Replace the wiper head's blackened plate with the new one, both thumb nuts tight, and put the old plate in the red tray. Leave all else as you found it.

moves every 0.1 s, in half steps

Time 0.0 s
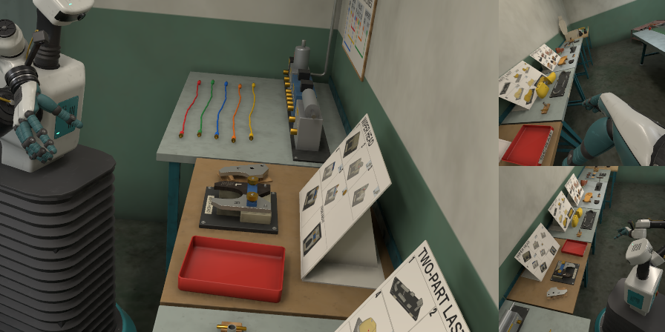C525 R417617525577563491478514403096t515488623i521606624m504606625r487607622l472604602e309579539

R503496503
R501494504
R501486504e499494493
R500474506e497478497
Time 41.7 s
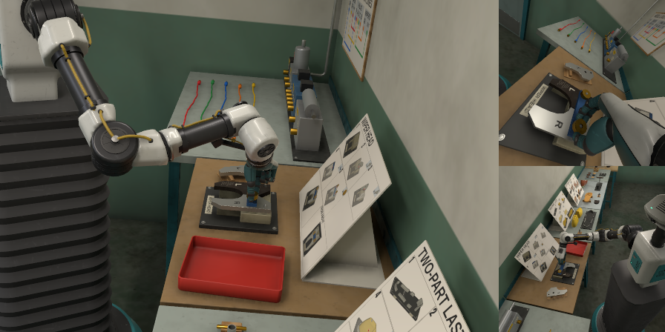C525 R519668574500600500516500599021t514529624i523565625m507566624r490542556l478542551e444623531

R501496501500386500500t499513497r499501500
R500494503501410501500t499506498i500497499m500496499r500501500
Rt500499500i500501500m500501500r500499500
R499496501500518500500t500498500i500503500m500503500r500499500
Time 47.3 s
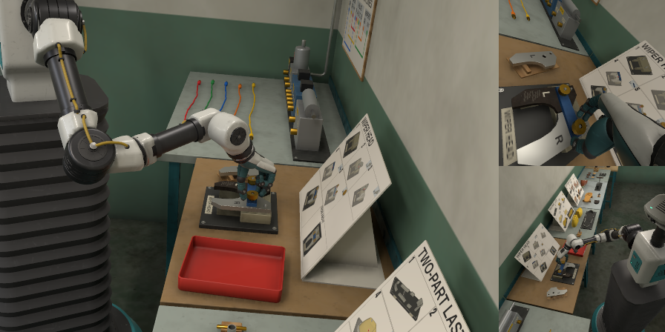C525 R519668575499600501582500557037t515520624i524573625m506573625r490540563l479539557e429627524

R500498500497600500500r500500502l500500502
R500498500497606500500r500500502
R500498503499612501500r500500502
R500500503499616501500l500501501
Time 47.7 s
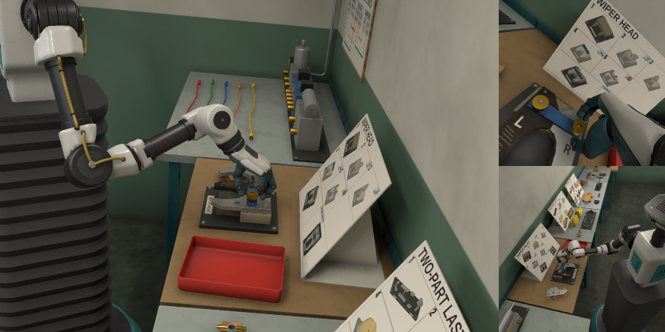C525 R519667574500600502599500488037t515520624i524573625m506573625r490540565l479539559e424643546

R498500504497620503500
R497500503496618504500t500509500i500490500m500490500
R497498503497618503500t500511500i500488500m500488500
R499498501497602503500t500511500i500492500m500492500
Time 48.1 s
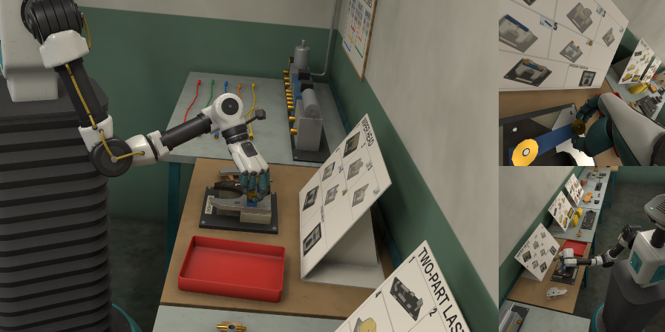C525 R519668574501600502557501418024t514526624i524566626m506565626r490540566l478539559e431646573

R499496501497560503500t501503499i500499499m500500499r500500499
R497496503497508503500t503510497i499497498m500498498r500500497l501500498
R499498501499446501500t505516495i499494498m500495497
R497496500500402500500i499494498r500500497l501500497
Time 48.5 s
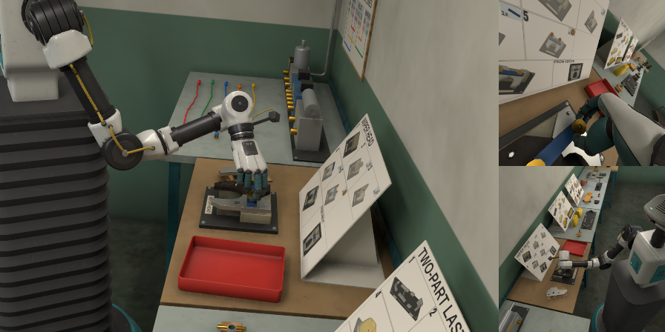C525 R519668575500600501541501409022t513527624i524565625m506565625r490540564l479539558e433645576

R497496500500384500500t504516496i499491498m500493498r500500497
R499496501500380500500t502516496l500500498
R500496503500380500500r500500497l500500498
R500496503501382499500t500516495m500495498l500500498
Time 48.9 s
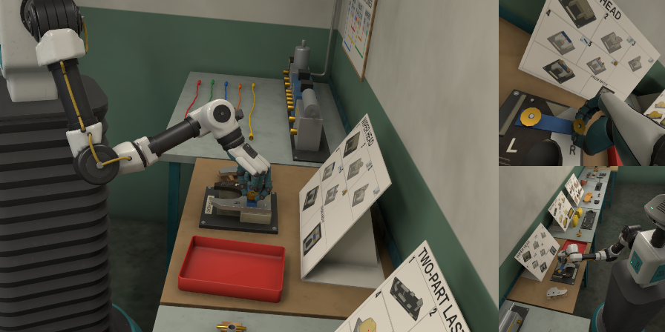C525 R519668574499600500597501475021t516528624i524565625m506563625r490540561l479540555e425645553

R498496504501386499500
R497496503501390499500r500501497l500501498
R497496503501400499500
R497496503501404501500
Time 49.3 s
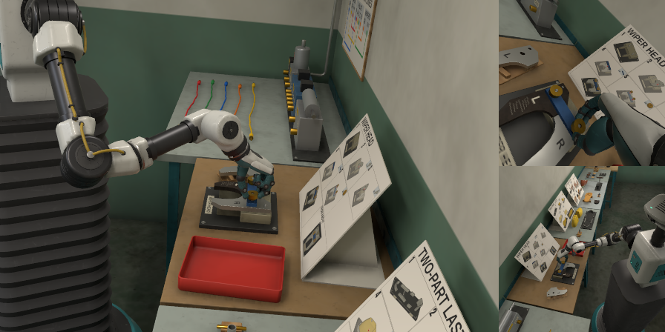C525 R519668574500600500587500549021t515529624i524565626m506564625r490541558l478540553e427630526

R497496503501406501500t501515496r500501499l500501498
R497496503501408501500
R499496501500408500500
R499496501500404500500m499493497r499501499
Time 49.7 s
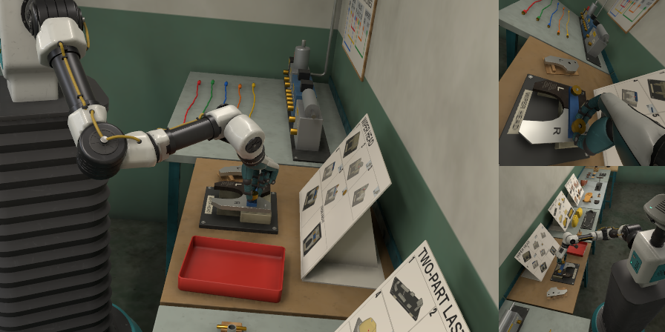C525 R520668574500600500539500592021t514529624i524565626m506564625r490542557l478541551e437622524

R497496500501402501500
R497498500501392501500
R497498500500388500500t502514496m500494498r500501499
R496496501500412500500t501507498i499495499m500497499
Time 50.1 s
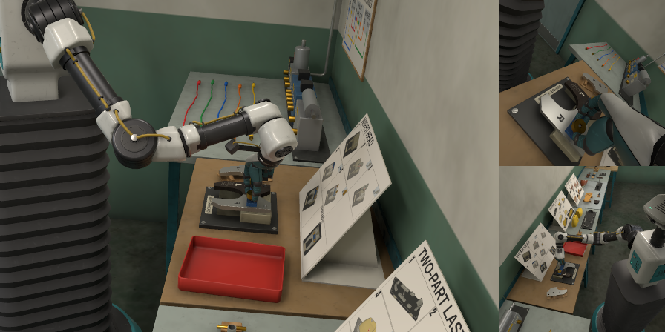C525 R520668574500600501468499595020t514529624i524565626m505564625r490542556l478541551e453624543

R496496501500458500500t500499500i500501500m500501500r500499500
R494496500500518500500t500498500i500503500m500503500r500499500
R496496498497570500500t499497500i500505500m500505500
R496496498497598500500t500494500i500507500m500507500r500499502l500499502
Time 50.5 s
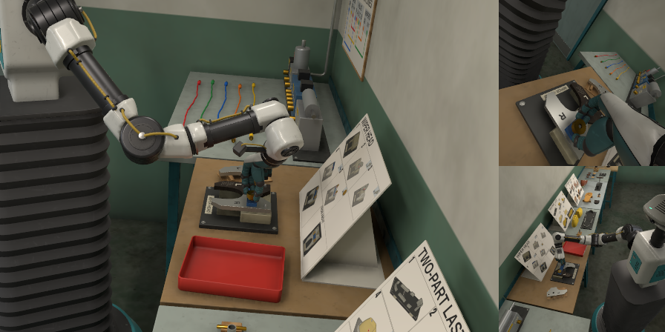C525 R520668574500600500470500595026t514526624i524568626m506567625r490542556l478541551e452624542

R496496501500606500500m500506500r500499506l500499503
R497496503501604499500m501504500l501497504
R497496506501598499500l501499505
R500496506501592499500r500500502
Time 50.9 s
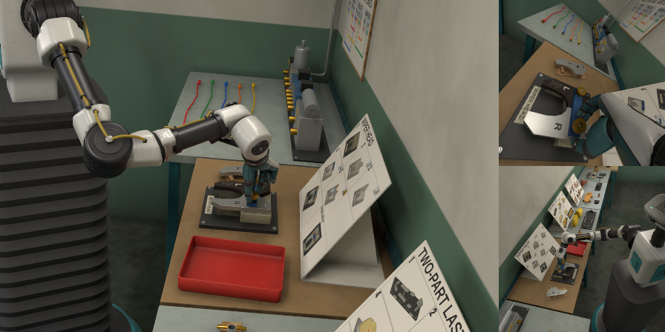C525 R519668574499600500540501592037t514521624i524573626m506573625r490541562l479539555e437622524

R500496506501590499500r500500502l500500503
R498496504501590499500r500500502
R498496504500592497500r500500502l500500502
R498496504499598499500i500499500r500500502
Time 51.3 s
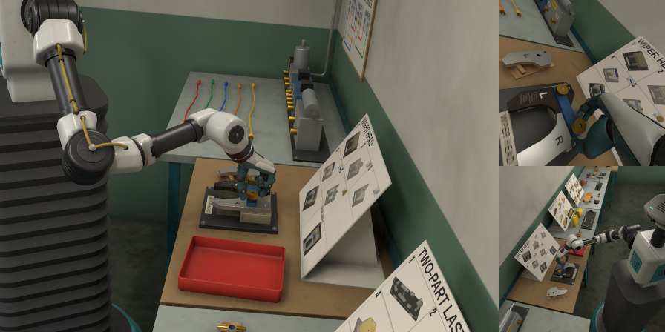C525 R519668574499600501586500550037t514521624i524573626m506573625r490541564l478539558e428629525

R501496504499606499500
R501496504499608501500
R500498503499610501500r500500501
R500498503497610500500
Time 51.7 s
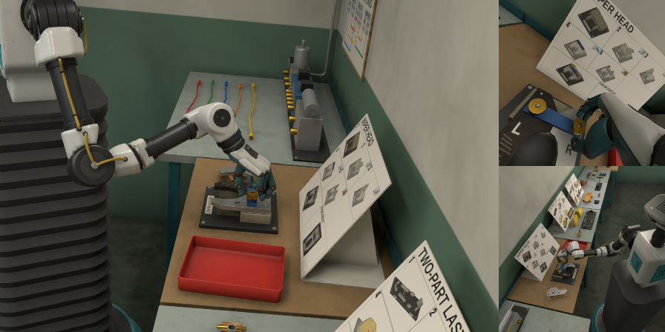C525 R519668574499600502597501477037t514520624i524572626m507573625r490541566l478539559e424644551

R500496503497610500500
R498496504499612501500
R497496503497612503500t501510501i500488500m500490501
R499496501497612503500t501511501m500489501
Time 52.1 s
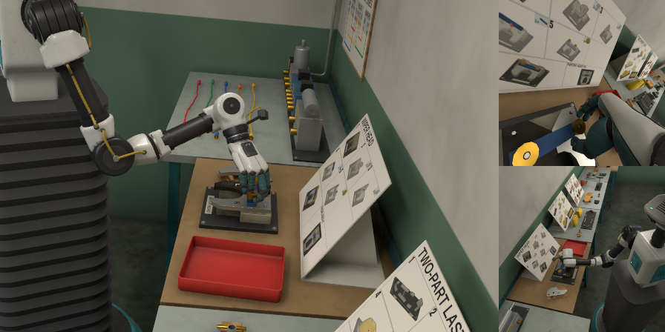C525 R519668574500600502554502416033t515522624i524570626m507571625r490541566l478539559e432646574

R500494503497594500500t500511500i499493499m500490500
R500494503497554500500t501502499i499497499m500499499
R499496501t503509497i499494498m500498498r500500499l501500499
R497496500500504500500t504515496i499491498m499494497r500500497l501500497
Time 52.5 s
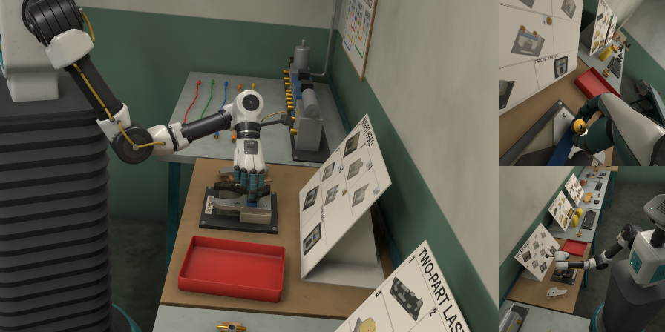C525 R519668574500600501513501401023t513526625i524564626m507565625r490541566l478539559e440641582

Rt505520494i498489497m499492497
R499494501r500500497
Ri498489497r500500497l501500498
R499494501500496500500l501501498
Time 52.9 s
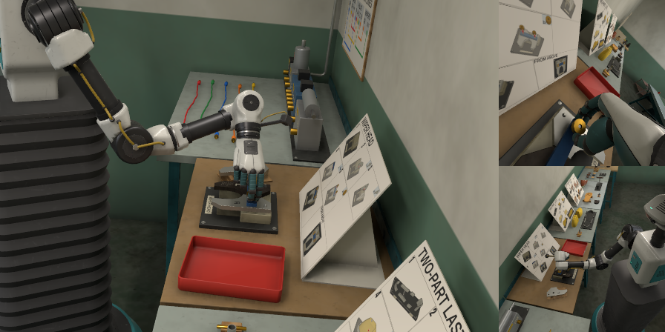C525 R519668575500600501513501401021t514528624i524564626m506563625r490540562l479539556e441641582

R499496501500460500500r500500497l500501498
R499496501500420500500r500500497l500500498
R499494501500394497500
R500496500500390497500i498488496r500501497l500501498
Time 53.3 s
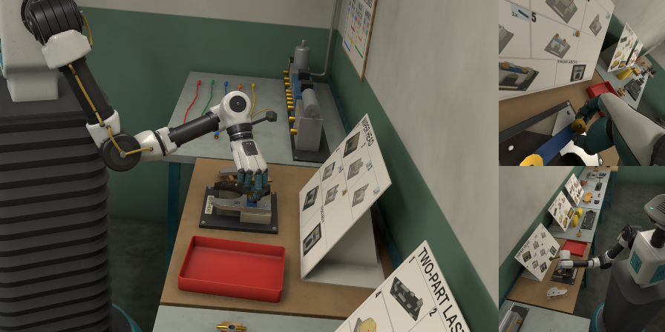C525 R519668574499600501555501417020t515528624i524564626m506563625r490540559l479540554e432646575

R500496500501388499500
R499494501500390500500
R500496503501388499500t502519495r500501499l500501499
R500496503501388499500
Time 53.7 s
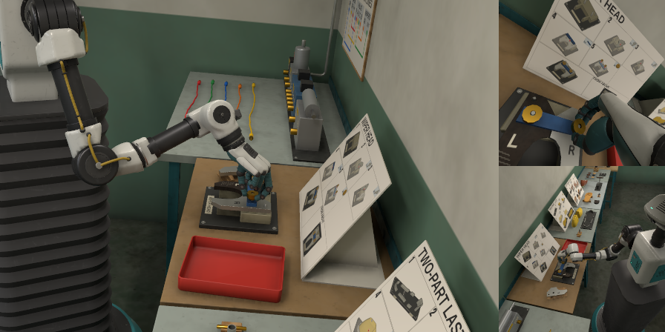C525 R520668574499600500598500480020t516528624i524564626m506562625r490541557l478541552e424644551

R497494503501388499500
R497496503503392500500t501519494r499501499l500500499
R497496503503398500500
R497496503503406500500
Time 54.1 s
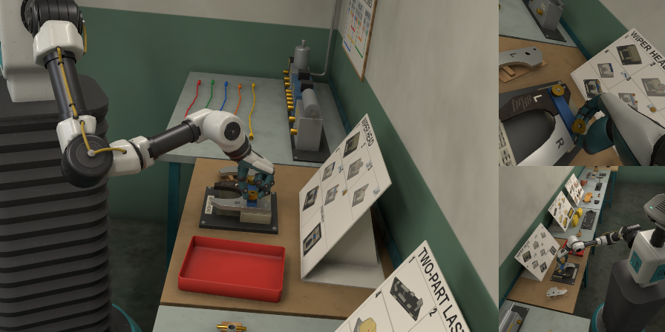C525 R520668574500600500584500554020t515529624i524565626m506563625r490542556l478542551e428628525

R497496503501412501500
R497496503501412501500
R497496503501410501500
R497496500500406500500
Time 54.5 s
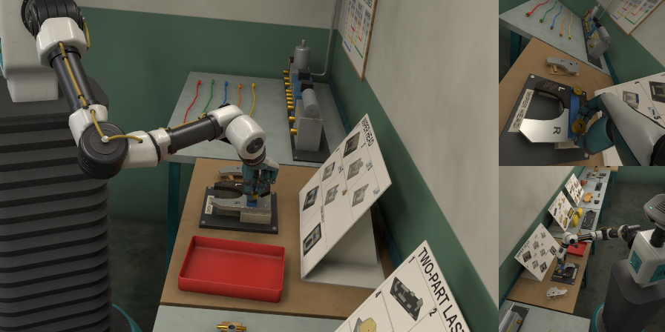C525 R520668574500600500537500593020t514529624i524564626m506564625r490543556l478542551e438622525

R496496501500402500500
R496496501500398500500
R496496501500392500500
R496490501500416500500
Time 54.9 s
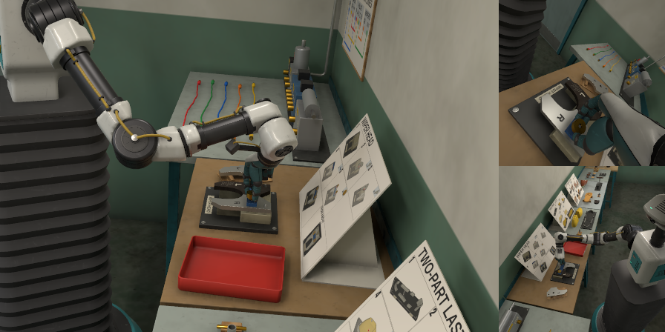C525 R520668574500600501467500594020t514529624i524564626m506564625r490543556l478542551e452624543

R496486501500456500500
R496486498
R496490498
hold
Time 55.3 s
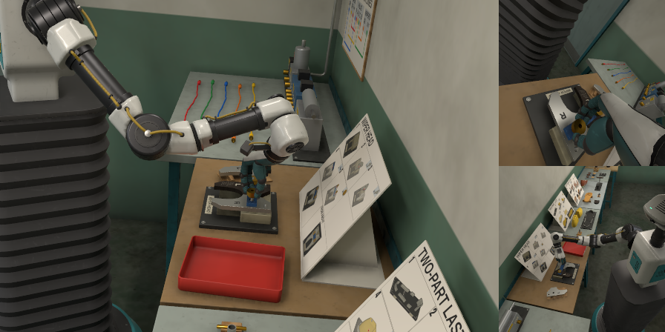C525 R520666574500600501449499586020t514528624i524564626m506563625r490543556l478542551e456623548

hold
R497480500499504501500
R497464497500508500500
R501456477500520500500
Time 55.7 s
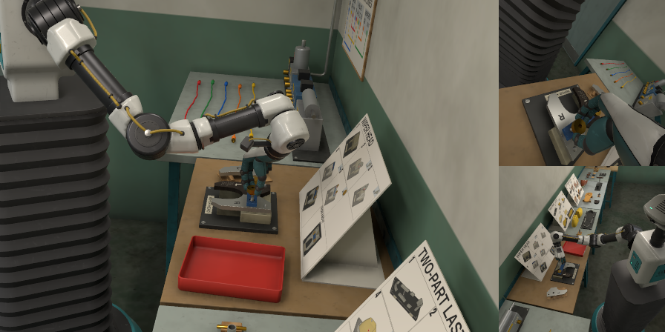C525 R520664574500600500451499587020t514528624i524564626m506563625r490543556l478542551e457622547

R505464455500532500500t504518495i498487496
R510478428500542500500
R514492409500550500500
R516510404500552500500
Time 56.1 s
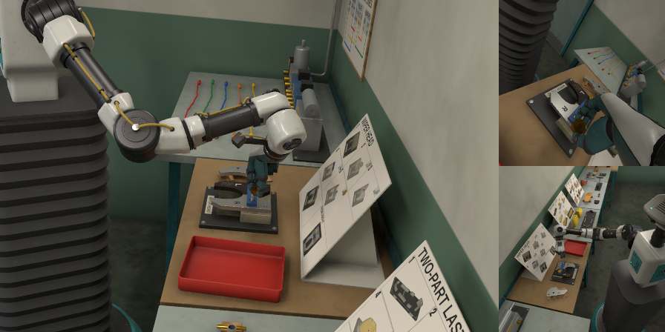C525 R522659561500600500477500597020t515528624i525564626m506563625r490543556l478542551e452616532

R513526413500550500500
R507552448500534500500
R501570477500516500500
R499574499
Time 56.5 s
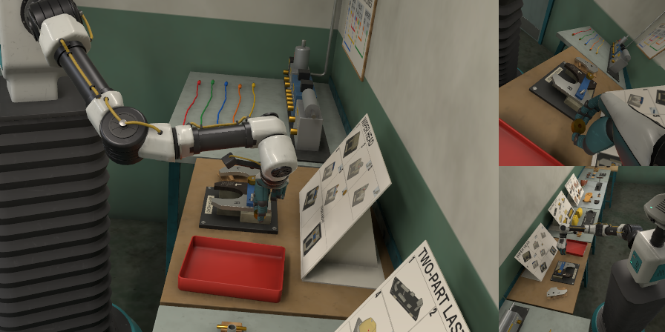C525 R524669548499600501502499600020t515528624i525564626m506563625r490543556l478542551e448614526

R500566503499500499500
R498554504
R497544503t502518495m500495498
R496530501
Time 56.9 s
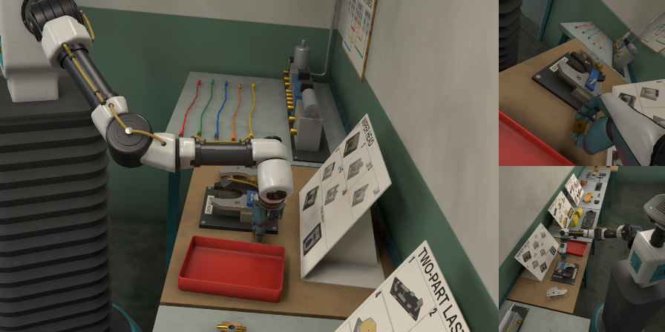C525 R524681548499600501502499600020t515528624i525564626m506563625r490543556l478542551e450619532

R496520501t501514496i498490497m500496499
R496512501t501505499i499497499m500499500
R497508503t500499500i500501500m500501500
Rt501497500i500503500m500503500
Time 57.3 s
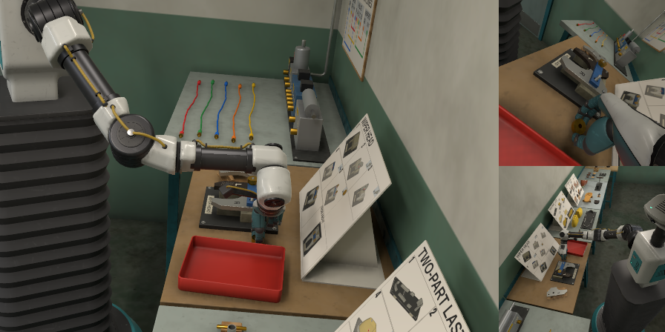C525 R524685548500600501502499600022t515527624i524565626m506564625r490543556l478542551e450620534

Rt500495500i500505500m500505500
Rt501490500i500512500m500511500r500500503l500499504
Rt501489500i499513500m500508500r500499504l500499503
Rt501489500i499512499r500498507l501498506
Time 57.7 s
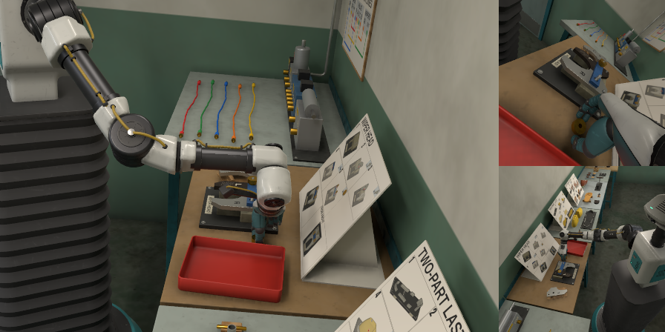C525 R524685548500600500502500600037t515521624i524573625m506573625r490542558l478541553e450620534

Rt500492500r500499504l501499503
R497490503t500492500i499507499m501503500r500501504l500500503
R497468500i500500501m501504501r500500502l500500502
R497438500t500499501i500497501r500500502
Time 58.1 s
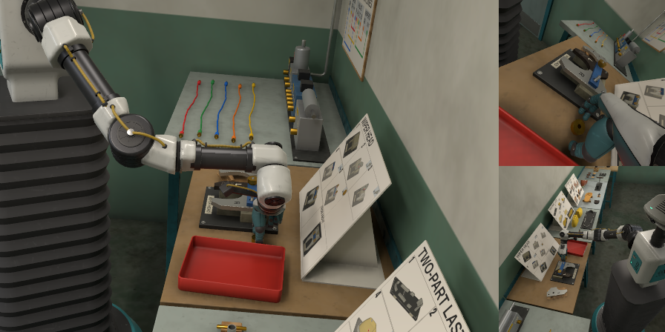C525 R524683548500600500502500600051t515512624i523582625m506576625r490542564l478540557e450619533

R497412500t500504500i501495501m500501500
R497402511500510500500t500506500r500499501l501500501
R496404531500530500500r500499501
R492430556500548500500
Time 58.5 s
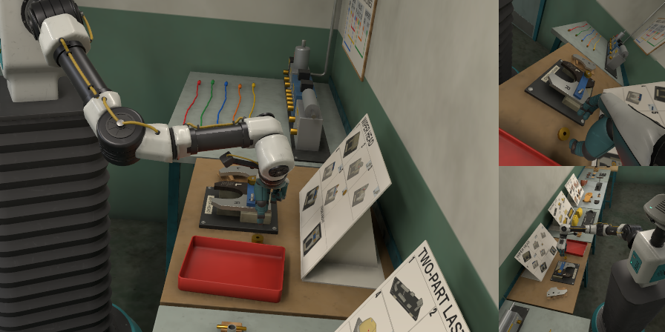C525 R524665551500600500511500599045t515516624i524577626m507577625r490540565l479540559e446612521

R489462577500562500500r500500501l500499501
R489488592501568501500
R490496596503570500500
R491496597501570499500
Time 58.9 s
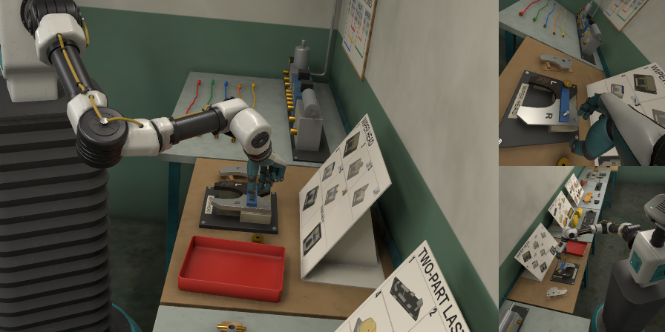C525 R522661567499600500553501585044t515517624i524577626m506577625r490540566l478539560e438613516

R491496594501570499500
R493496587501566499500
R493500585500566500500
R493502582499564501500
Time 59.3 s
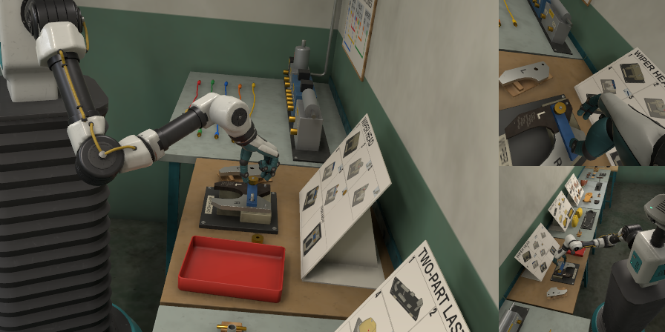C525 R521660585500600501586499551044t515517624i524577626m506577625r490540566l478539560e432636538

R494510573499558501500
R495526556499550501500
R494536538497536500500t500501500i500499500m500499500
R495534518497518500500t500507499i499496499m500497499r500500499l501501499
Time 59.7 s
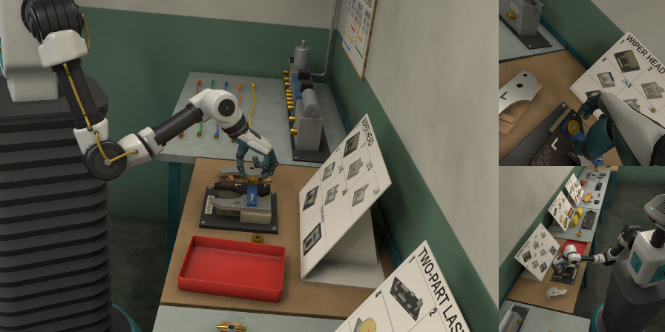C525 R520665597500600501598500517044t515517624i524577626m506577625r490540566l478539560e426647568

R497524506t500501500i500499500m500499500r501500500l501500500
R497512500t500507499i500496499m500496499r500500499l500500499
R497504500t500500501i500500501m500500501r500500501l500500501
Rt500507500i500496500m500497500r500500499l500500499
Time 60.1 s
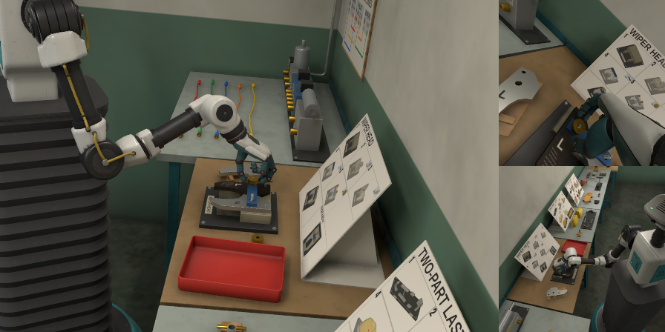C525 R520668597500600501599500515035t515523624i524573625m506573625r490540566l479539559e425648570

Rt500500501i500499500m500499500r500500501l501500500
Rt500498500i500499500m500499500
Ri500501500l500500501
R499498501500506500500
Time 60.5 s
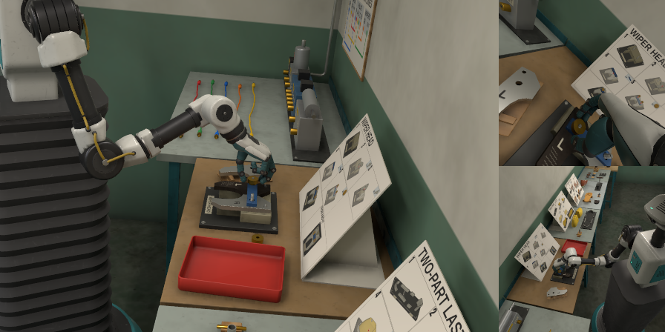C525 R520669597500600501599500515034t515523624i524572625m506573625r490540566l479539559e425648570

R499498501499540501500
R500498503499580501500
R500498506499606501500
R500498506499614501500
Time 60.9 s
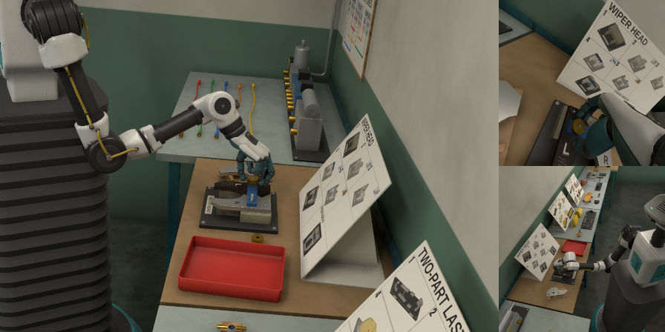C525 R520669597499600501595501469036t515521624i524573625m506573625r490540567l479539560e425648584

R500498503497618500500
R500498500497620500500t500503500i500497500m500497500
R500498500497618500500t500512500i500488500m500488500
R499496501497616500500t500504500i500496500m500496500
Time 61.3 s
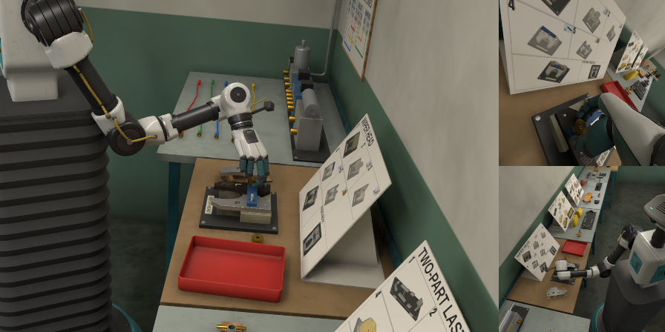C525 R520669598500600501542501409029t515525624i524569625m507569625r490540567l479539560e435641598

R499494501497582500500t500509498i499496499m500496499r500500498l500500499
R497496500499540501500t503518494i498494497m499493496r500500497l501500497
R496496498500510500500t503524492i499490497m499489496
R496494498500496500500t504524492i499489497m499489496r500500497l501501497
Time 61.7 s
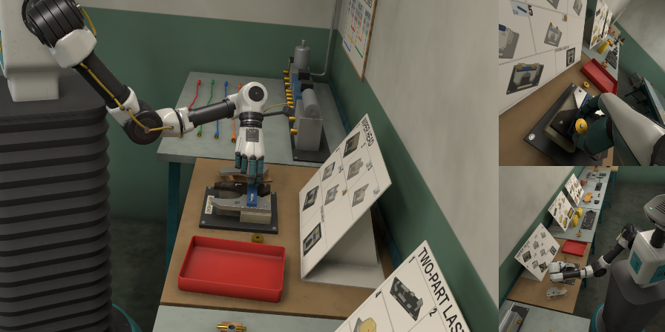C525 R520669598500600500506500400022t514529623i523565625m506566624r490540564l479539557e443636601

R497494500500460500500t504525491r500500497l501500497
R499494499500420500500t503526491i498487497m500489496r500500497
R499494499501394499500t503523492i499488496m500490496r500500497l500500498
R499494499501390499500t503526491i498487496m500489496r500500497l500500498
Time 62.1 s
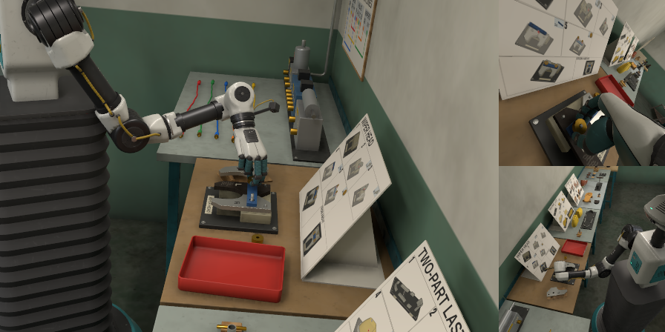C525 R520669598499600500540501409021t515529624i523565625m506564624r490540561l479539555e434642597

R499496499500386497500m500490496l500500498
R500496500500386497500t502527490r500501497l500501498
R500496500500388497500t501527490
R500496500500388500500
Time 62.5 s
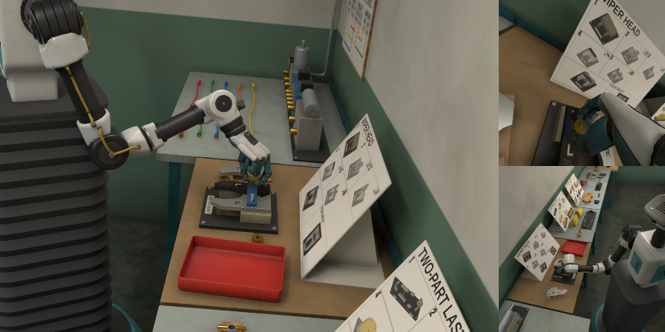C525 R520669597499600500597501474020t516528624i523565625m506564624r490541557l479540552e424648582

R500494500500390500500
R499494501501388499500i499487496r499501499l500501499
R500496503501390499500
R500496503503392500500
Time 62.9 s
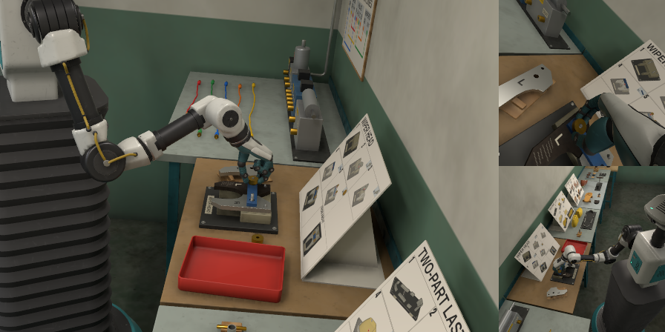C525 R520669597500600499587501549020t516529624i524565625m506564624r490542556l478541551e428645560

R500496503503392500500t500527490r500502499l500501500
R499496501503390500500
R499496501501386501500
R500496503501386501500
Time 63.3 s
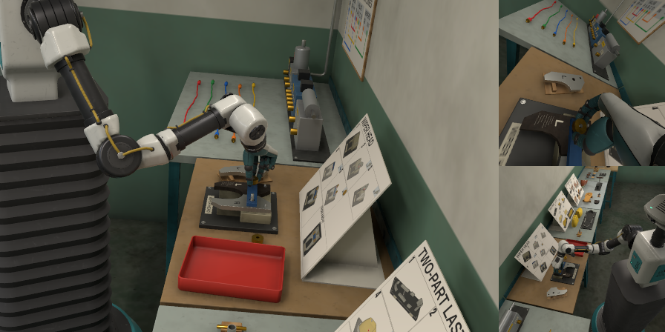C525 R520669597500600499539501592020t515529624i524565625m506564624r490543556l478542551e441636551

R500496503501386501500
R500494503501386501500
R499494501503412503500
R497494503503456503500
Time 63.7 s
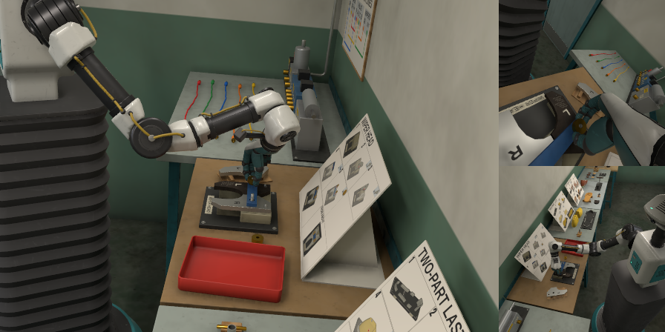C525 R520669597500600500458500591020t515529624i524565625m506564624r490543556l478542551e456629564

R497494503501488501500
R497494503500498500500
Rt500522492i498489496m500492497
Rt500518495i498491497m500494498
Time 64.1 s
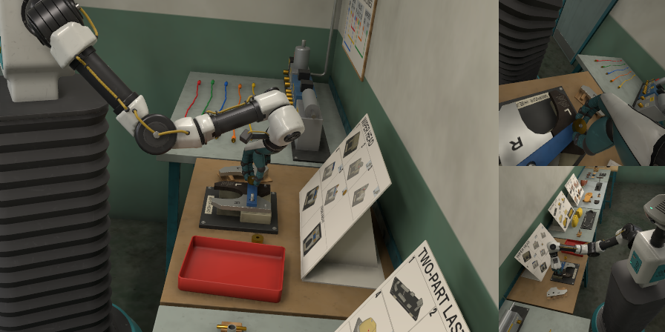C525 R520669597499600500453500588021t515529624i523565625m506565625r490543556l478542551e458628566

hold
Rt500518494i499490497
R497496503500502500500t500509498i500495499m500497499
R497496503500504500500t500500499i500501500m500500499
R499496501500530500500t500498500i500503500m500502500
R499496501500570500500t500496500i500505500m500504500
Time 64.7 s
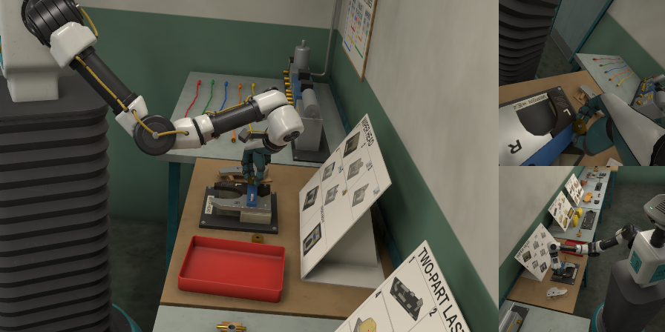C525 R520669598500600500460500592024t515526624i524567625m506565624r490543556l478542551e456629564

R496498498500600500500t500494500i500507500m500507501r500498502l500499502
R494496500500610500500t500493500i500504500r500499504l500499503
R494496500500610500500t500496500i500502500r500498507l501498505
R497496503499612499500t500499500l501499503
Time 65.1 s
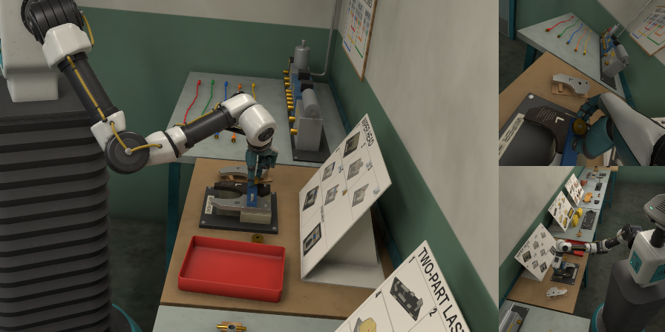C525 R520669597499600500522500598036t515520624i524572625m506572625r490542559l478541553e442636550

R498498504499612499500m500501500r500500504l501498504
R498498504499612499500r500500502
R499500501499612499500r500500502l500499503
R499498501499612499500
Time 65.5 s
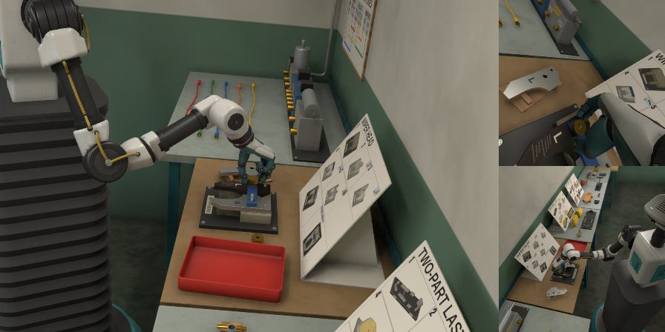C525 R520669598499600501589500545037t515520624i524572625m506573625r490541564l479539558e428646560

R497498500497612500500r500500502
R497498500497612500500r500499501
R499500501496614501500r500499501
R499498501496612501500
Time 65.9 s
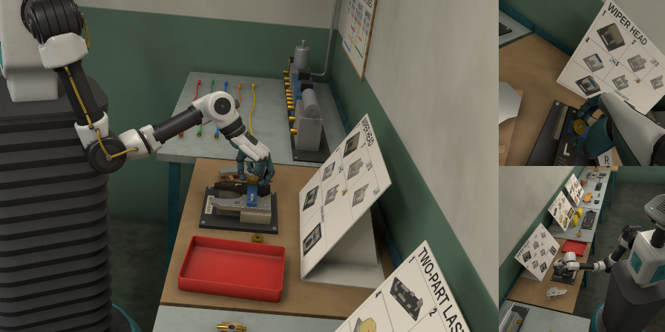C525 R520669597500600501595501469037t515520624i524572625m506573625r490540566l478539559e425648583

R499498501496612501500
R499498501497610503500t500501500m500499500
R499498501499612501500t500512500i500489500m500488500
R497496503499612501500
